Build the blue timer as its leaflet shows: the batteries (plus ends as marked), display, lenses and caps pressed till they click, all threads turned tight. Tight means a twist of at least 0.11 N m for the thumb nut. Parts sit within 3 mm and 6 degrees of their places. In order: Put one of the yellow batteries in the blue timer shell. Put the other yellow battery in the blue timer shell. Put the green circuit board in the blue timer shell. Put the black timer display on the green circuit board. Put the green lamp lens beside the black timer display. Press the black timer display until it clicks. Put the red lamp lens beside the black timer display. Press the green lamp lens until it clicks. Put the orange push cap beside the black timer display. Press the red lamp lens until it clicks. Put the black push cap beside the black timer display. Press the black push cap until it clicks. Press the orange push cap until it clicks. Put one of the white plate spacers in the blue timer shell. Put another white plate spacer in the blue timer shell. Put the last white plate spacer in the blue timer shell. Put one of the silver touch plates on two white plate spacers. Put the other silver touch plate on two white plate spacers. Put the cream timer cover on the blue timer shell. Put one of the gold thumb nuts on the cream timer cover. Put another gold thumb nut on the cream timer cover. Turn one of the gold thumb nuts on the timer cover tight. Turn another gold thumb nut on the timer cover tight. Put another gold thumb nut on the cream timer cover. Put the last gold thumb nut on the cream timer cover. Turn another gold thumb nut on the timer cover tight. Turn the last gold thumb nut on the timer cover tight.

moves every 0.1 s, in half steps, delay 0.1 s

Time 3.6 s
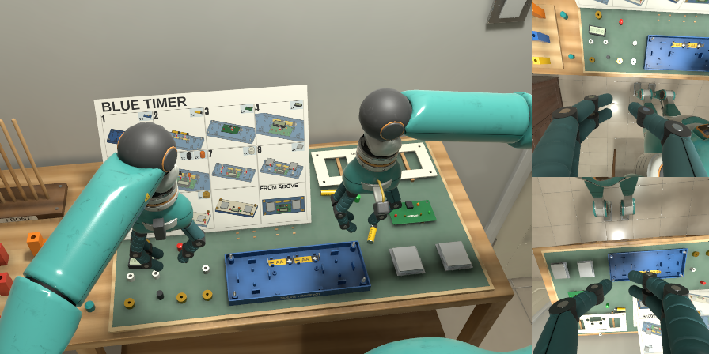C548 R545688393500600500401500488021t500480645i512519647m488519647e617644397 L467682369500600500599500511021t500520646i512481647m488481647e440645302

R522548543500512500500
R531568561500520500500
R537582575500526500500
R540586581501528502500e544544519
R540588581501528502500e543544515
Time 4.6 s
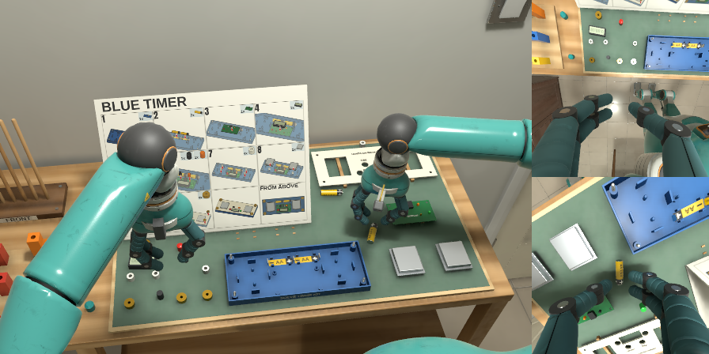C548 R561729425500600499404500529021t500480645i512519647m488519647e633666407 L467683369500600500599500511021t500520646i512481647m488481647e440645303

R500520500
hold
R500500500
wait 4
R499508498
R498516496
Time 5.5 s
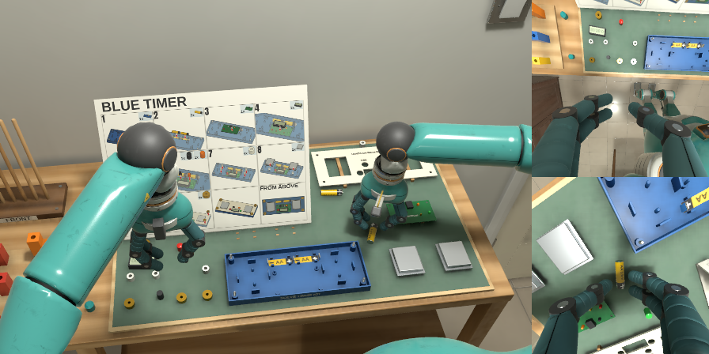C548 R561733425500600499405500531021t500480645i512519647m488519647e634668407 L467682369500600500599500511021t500520646i512481647m488481647e440645303

R501524497
R500524500503500501500
R500522500
R500518500500500500500
R500512500
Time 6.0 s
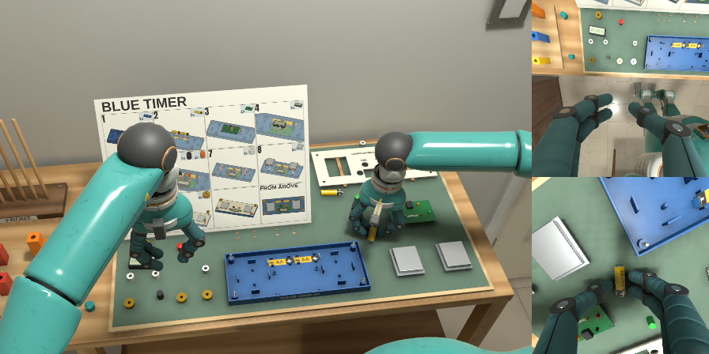C548 R561739425499600500405499530021t500480645i512519647m488519647e634671408 L467682369500600500599500511021t500520646i512481647m488481647e440645303

hold
hold
Rt500504500i500496500m500496500
Ri500495500m500495500
Rt500505500i500495500m500495500
Rt500505500i500495500m500495500
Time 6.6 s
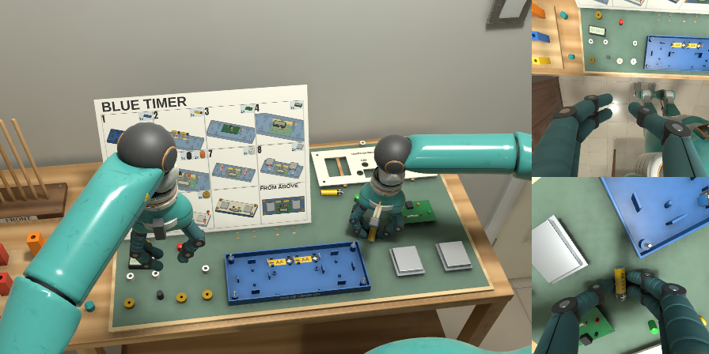C548 R561740425499600500405500530015t500483645i512516647m488516647e634672408 L467682369500600500599500511021t500520646i512481647m488481647e440645303

Rt500505500i500495500m500495500
Rt500501500i500494500m500494500
Rt500502499i500498499m500498499
Rt500506498i500496498m500496498
Rt500510496i500495497m500495497
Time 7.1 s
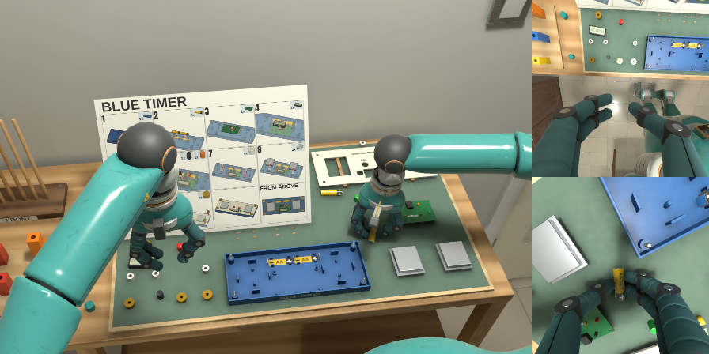C548 R561740425499600500405499530011t500484646i512512647m488512647e634672408 L466682369500600500599500511021t500520646i512481647m488481647e440645303

hold
Rt500510496i500493497m500493497
hold
hold
hold
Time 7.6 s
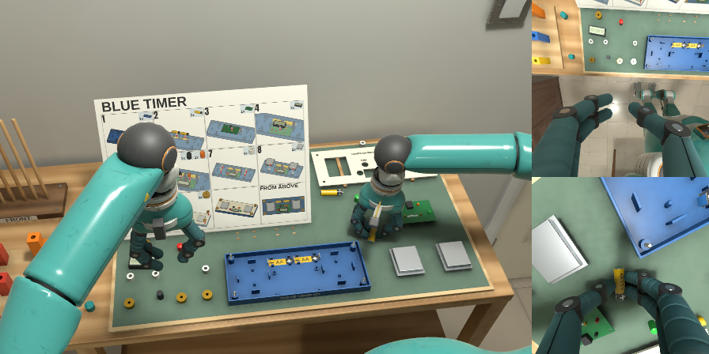C548 R561740425499600500405500530009t500486645i512512646m488512646e634672408 L467682369500600500599500511021t500520646i512481647m488481647e440645303

R500488500
R500474500500502500500
R497460499503512501500
R491454495507522501500
R472460487510530502500e480468494
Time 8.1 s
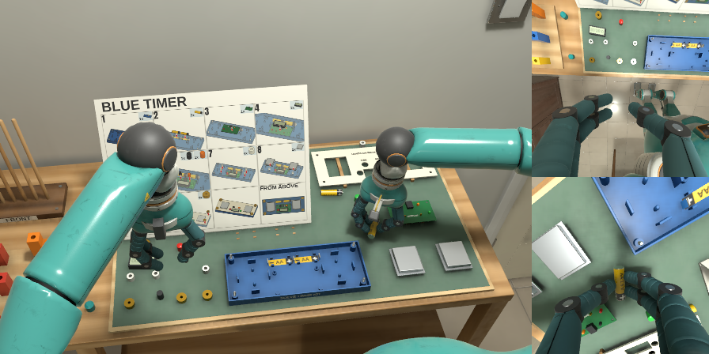C548 R561734425499600502407499536009t500486645i512512646m488512646e634669408 L467682369500600500599500511021t500520646i512481647m488481647e440645303

R450472479511538504500e461468496
R427486470511546506500e437472498
R410498463514554507500e417474497
R396500458516560510500e404476492
R394500457518564514500e396478485
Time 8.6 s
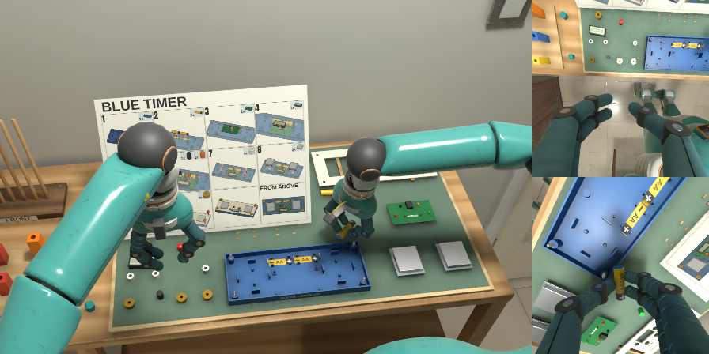C548 R543729418498599515430488571009t500486645i512512646m488512646e620661407 L467682369500600500599500511021t500520646i512481647m488481647e440645303

R396502456517564517500e394480477
R399500459516560519500
R415502465513550518500
R435506473510538513500
R459514484506524508500
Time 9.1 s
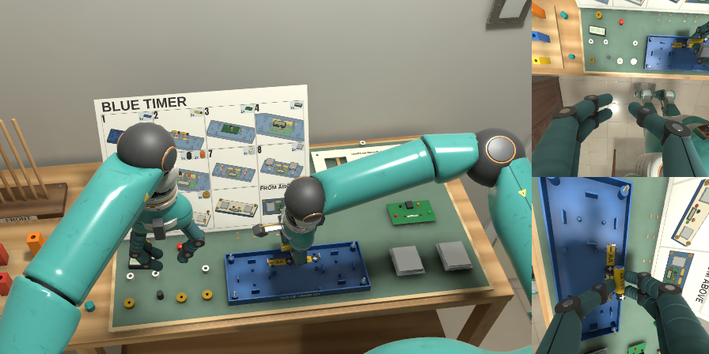C548 R516729408496595531478469593009t500486645i512512646m488512646e593657400 L466682369500600500599501511021t500520646i512481647m488481647e440645303

R481520491503512505500
R495516498
hold
hold
hold
hold
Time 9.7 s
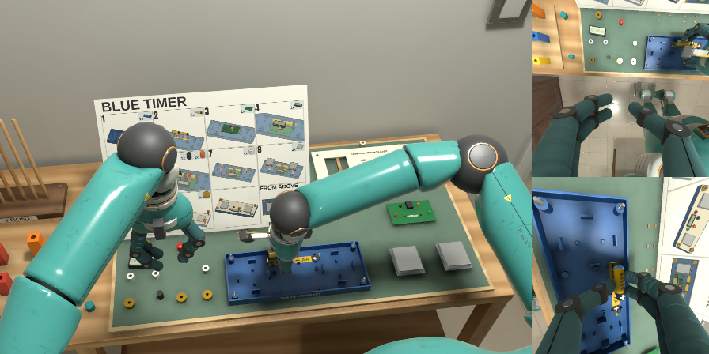C548 R512732406496594533487467593009t500486645i512512646m488512646e586659398 L467682369500600500599500511021t500520646i512481647m488481647e440645303

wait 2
R500508500
R501516502503502501500
R501520502
R500518500
R500514500
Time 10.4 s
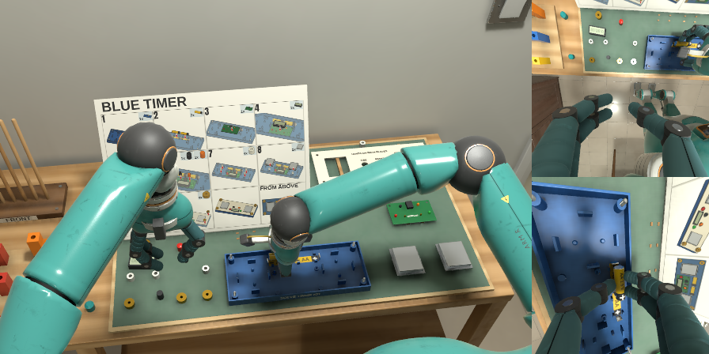C548 R512736406496594534488466593009t500486645i512512646m488512646e586660399 L467682369500600500599500511021t500520646i512481647m488481647e440645303

R500512500e497500499
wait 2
R500502500
hold
Rt500507497i500495498m500495498
Rt500502499i500498499m500498499
R500500500t500499500i500501500m500501500
R500498500t500498500i500502500m500502500
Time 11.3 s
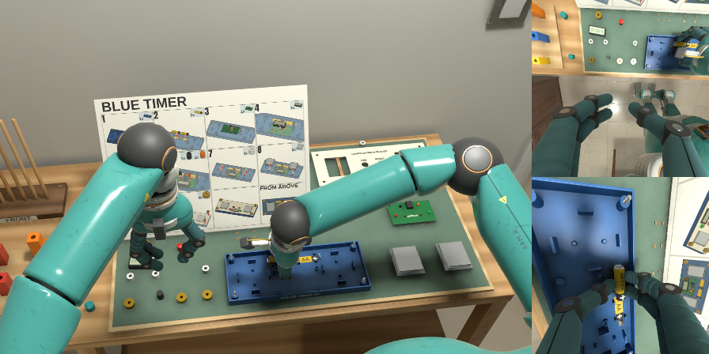C548 R512737406496594534488466593010t500485645i512513647m488513647e585660399 L467682369500600500599500511021t500520646i512481647m488481647e440645303

R500496500497500499500t500497500i500503500m500503500
R500490500488500499500
R500486500476500496500t500499500i500502500m500502500
R500484504462500494500
R500486509455500494500
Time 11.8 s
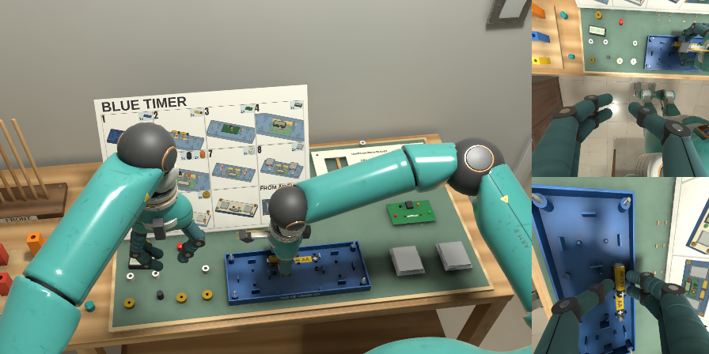C548 R512735406498598522487478597016t500482645i512516647m488516647e586662400 L467682369500600500599500511021t500520646i512481647m488481647e440645302

R500492509470500496500
hold
hold
R499500498500500500500
R500500500
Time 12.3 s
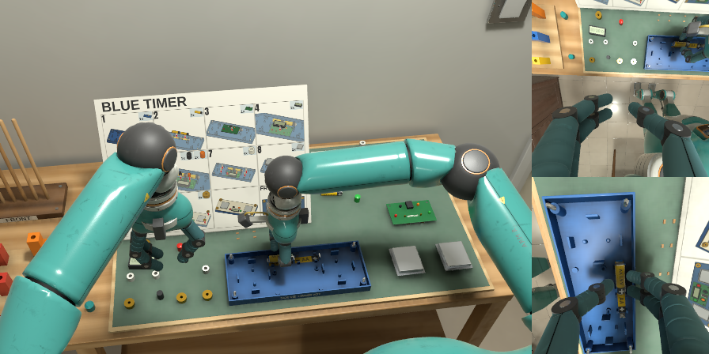C548 R512734407500600503487497599016t500483645i512516647m488516647e586667402 L467682369500600500599500511021t500520646i512481647m488481647e440645302

Rt500504500i500496500m500496500
Rt500505500i500495500m500495500
Ri500495500m500495500
Rt500505500i500495500m500495500
Rt500505500i500495500m500495500
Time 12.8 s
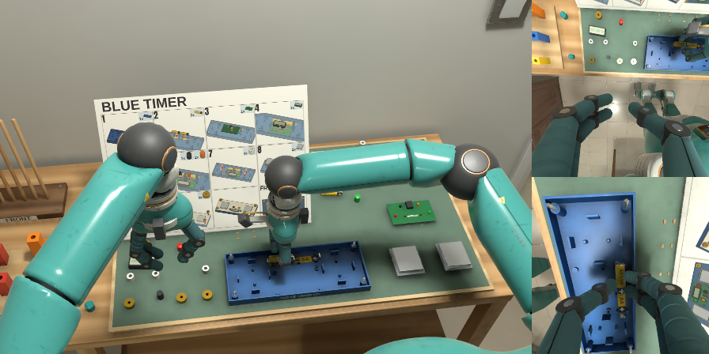C548 R512734407500600503487497599008t500487645i512512647m488512647e586667402 L467682369500600500599500511021t500520646i512481647m488481647e440645302

Rt500505500i500495500m500495500
Rt500505500i500494500m500495500
Rt500501499i500498499m500498499
R500502500t500505498i500496498m500496498
Rt500508496i500494497m500493497
